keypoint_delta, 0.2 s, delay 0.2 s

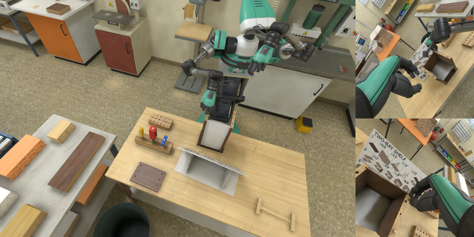R 210 837 688, -1 100 -1, -32 -1 -95, 0, tips 15 40 124, 24 55 125, 6 52 125, -10 41 62, -21 40 56. L 423 605 785, 6 100 0, 66 -4 75, 22, tips 15 -28 124, 24 -66 126, 7 -65 125, -10 -40 66, -21 -39 59. Base. Camera 1209, 2 80 60, 100 -3 0

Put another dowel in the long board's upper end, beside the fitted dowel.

R506517509490501490490499490t500503499i499498500m500499499r500500500l500500500 L500500500t500500500i500499500l499500500 B500500500
